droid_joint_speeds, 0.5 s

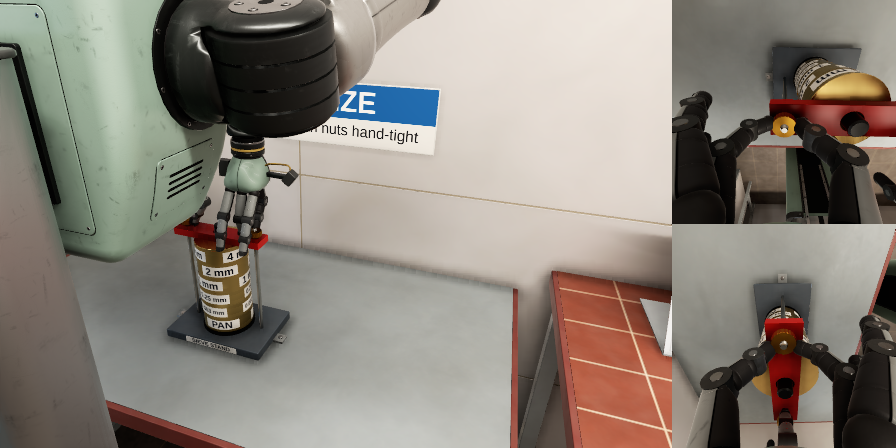R joints 106 14 -112 124 -66 3 14, 369 -22 257, -1 2 -100, -100 -5 1, 17, tips 0 -18 145, 23 82 144, 0 17 145, -23 79 144. L joints 113 27 -122 133 -61 1 -84, 372 128 256, 0 1 -100, -7 -100 -1, 18, tips 0 19 144, 23 -79 145, 0 -16 146, -23 -87 141. Torso joints 861. Base. Camera -329 -433 650, 85 29 -43, 33 -94 1

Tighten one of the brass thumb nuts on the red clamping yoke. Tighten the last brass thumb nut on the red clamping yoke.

[-0.10, 0.04, 0.11, 0.01, -0.13, -0.04, 1.77, 1.00, 0.000, 0.000, 0.000, 0.000, 0.000, 0.000, 0.000, 0.000, 0.000, 0.000, -0.004, 0.002, 0.06, -0.03, -0.06, 0.01, 0.07, 0.02, -1.20, 0.98, 0.000, 0.000, 0.000, 0.000, 0.000, 0.000, 0.000, 0.000, 0.000, 0.000, 0.008, 0.003, -0.001, 0.000, 0.000, 0.000]
